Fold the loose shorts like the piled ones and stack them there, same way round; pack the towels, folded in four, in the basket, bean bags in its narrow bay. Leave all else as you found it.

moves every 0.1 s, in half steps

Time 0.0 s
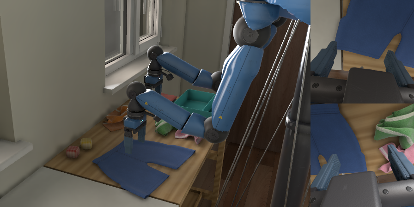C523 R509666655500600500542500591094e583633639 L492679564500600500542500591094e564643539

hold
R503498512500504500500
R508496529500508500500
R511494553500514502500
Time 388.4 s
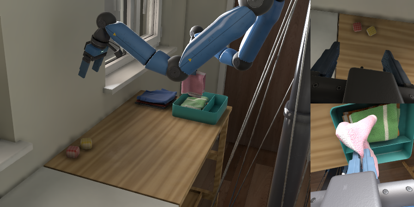C523 R565656736502600504539495592008e615617675 L441617603466593516542500591084e530599573

R517504542523500491500
R519506542525500491500
R519508540527500489500
R517508540527500489500
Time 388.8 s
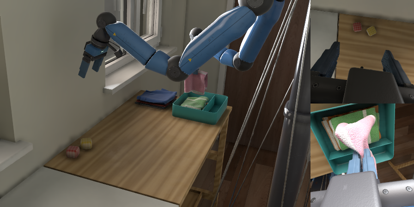C523 R569658746509597522538476589008e615617674 L441617603466593516542500591084e530599573

R517508538527500489500
R517512536527502489500
R516516534525500489500
R514516532527500489500
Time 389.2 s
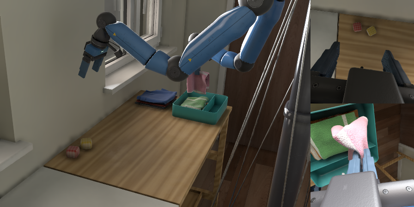C523 R572660753517591538536459584008e616618672 L441617603466593516542500591084e530599573

R512518529525500491500
R511516523521500491500
R508510515515500494500
R503506506
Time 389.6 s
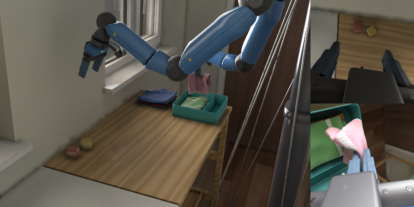C523 R575664759523582553532442575008e617619671 L441617603466593516542500591084e530599573

R500500502504500499500
hold
hold
hold
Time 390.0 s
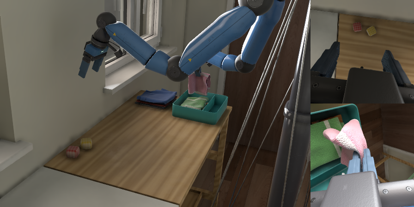C523 R575664759523581554532441574008e617619670 L441617603466593516542500591084e530599573

hold
hold
hold
hold
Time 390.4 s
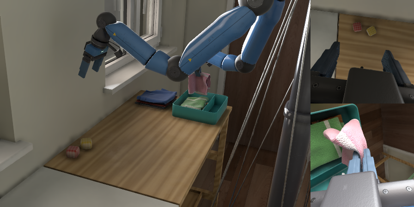C523 R575664759523581554532441574008e617619670 L441617603466593516542500591084e530599573

hold
hold
hold
hold
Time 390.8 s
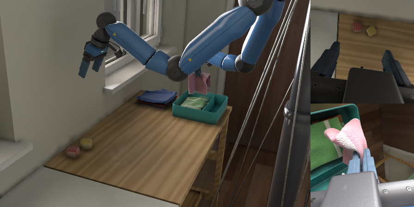C523 R575664759523581554532441574008e617619670 L441617603466593516542500591084e530599573

hold
hold
hold
hold
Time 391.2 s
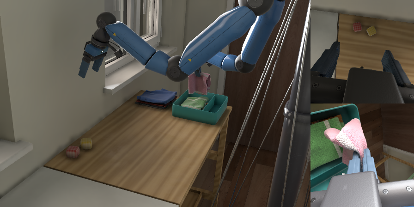C523 R575664759523581554532441574008e617619670 L441617603466593516542500591084e530599573

hold
hold
hold
hold
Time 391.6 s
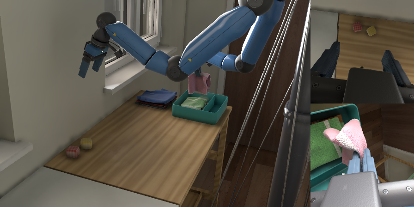C523 R575664759523581554532441574008e617619670 L441617603466593516542500591084e530599573

hold
hold
hold
hold
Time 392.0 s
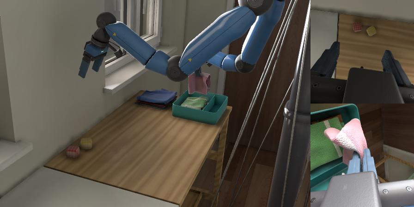C523 R575664759523581554532441574008e617619670 L441617603466593516542500591084e530599573

hold
hold
hold
R505500507506498497500
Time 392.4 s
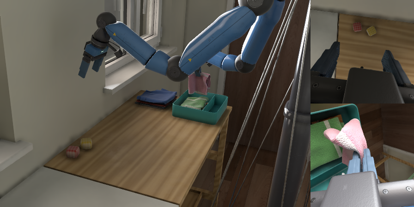C523 R575664759523581554532441574008e617619670 L441617603466593516542500591084e530599573

R510498517509500495500
R515498524515500494500
R516498530519500494500
R513506527519500492500
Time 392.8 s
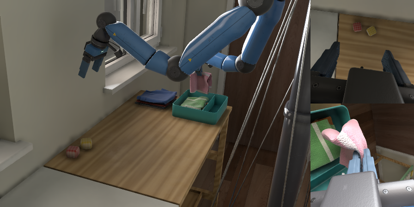C523 R577664763526575561530434569008e617619670 L441617603466593516542500591084e530599573

R511512521515500492500
R505524507511500495500
R500532498508500497500
R494532485
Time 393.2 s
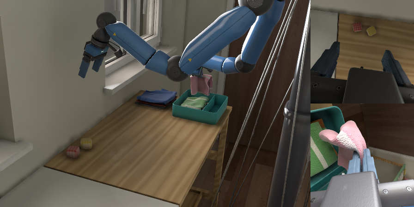C523 R579670767529567568526426562008e617619670 L441617603466593516542500591084e530599573

R489528477
R489528473
R491528473498500502500
R491526473
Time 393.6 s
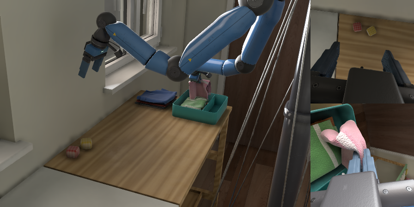C523 R576675762529567568526426562008e617619669 L441617603466593516542500591084e530599573

R489526473498500500500
R488526471496500501500
R488524471
R488524471496500502500
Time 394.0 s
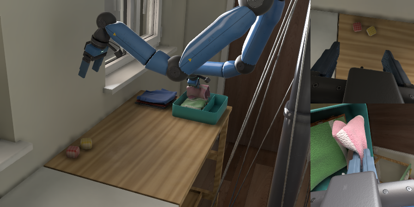C523 R573682755529569567527428563008e616619667 L441617603466593516542500591084e530599573

R488524471494500503500
R488522469494500503500
R488522469494500503500
R488522469494500503500
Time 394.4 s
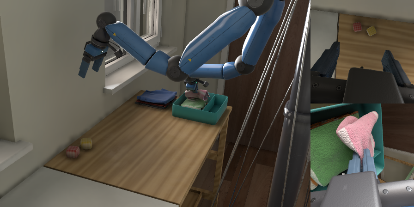C523 R571686749527572564528430566008e616619666 L441617603466593516542500591084e530599573

R486522468494500503500
R486520468492500503500
R486518468492500503500
R486518466492500503500
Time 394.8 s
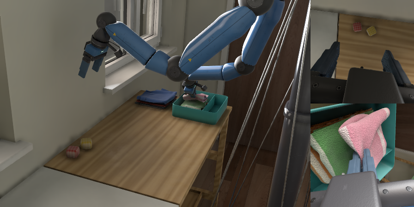C523 R568691742526576560530434569008e615619665 L441617603466593516542500591084e530599573

R488518465490500503500
R486516466489500505500
R486516468491500505500
R488512471492500503500
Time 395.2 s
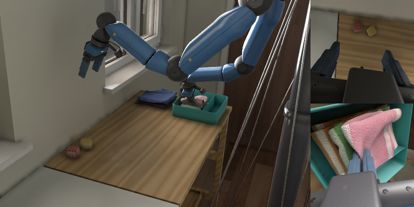C523 R564695734523580555532440574008e615619664 L441617603466593516542500591084e530599573

R491508479494500503500
R495504491496500502500
R500500498
R500498500
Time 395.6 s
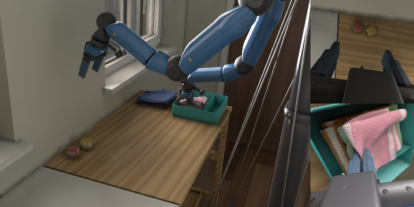C523 R563697731523582553532442575008e615619663 L441617603466593516542500591084e530599573

hold
R500500500
R500504500
R500508500500500500508
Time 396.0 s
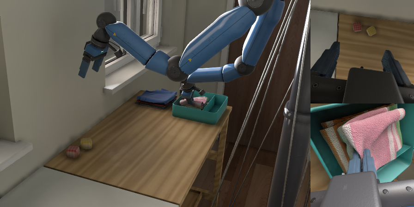C523 R563697731523582553532442575008e615619664 L441617603466593516542500591084e530599573

R500506500
R500504500
hold
hold
